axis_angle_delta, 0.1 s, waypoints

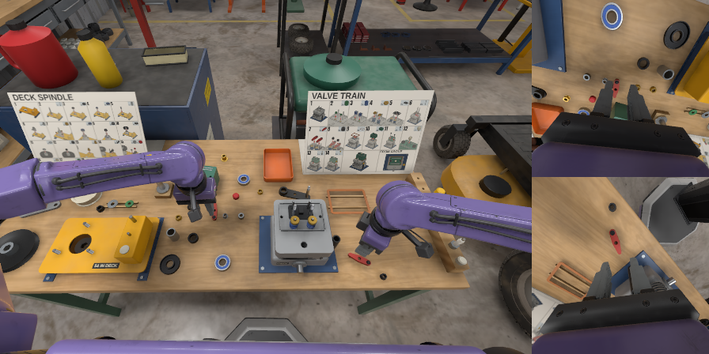R 352 -257 117, 0 0 -100, -83 55 0, 35. L 440 179 132, 0 0 -100, -7 100 0, 28. Base. Camera 124 1 717, 60 1 -80, 1 -100 0

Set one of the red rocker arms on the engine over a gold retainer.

right position: -0.4 -1.9 -5.7; rotation: -0.06 0.00 1.00 8.0
left position: 0.0 0.0 0.0
base: 0.0 0.0 0.0
